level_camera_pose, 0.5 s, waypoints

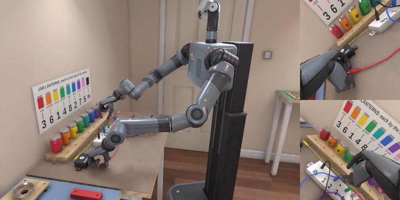R -262 484 1162, -14 99 -2, -99 -14 2, 13, tips 24 25 124, 25 66 125, 6 44 75, -13 40 66. L -235 614 853, -1 100 0, 97 1 -24, 6, tips 17 -30 108, 25 -62 109, 6 -44 75, -13 -40 67. Base. Camera 617, 0 31 95, 100 -1 0
R435621540486599498401486502013t500500500i500500500m500500500r500500500 L441653463499600500597501476006t500500500i500500500m500500500r500500500 B500500500

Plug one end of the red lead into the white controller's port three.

L442655463499600500597501476006i500500501m500499499
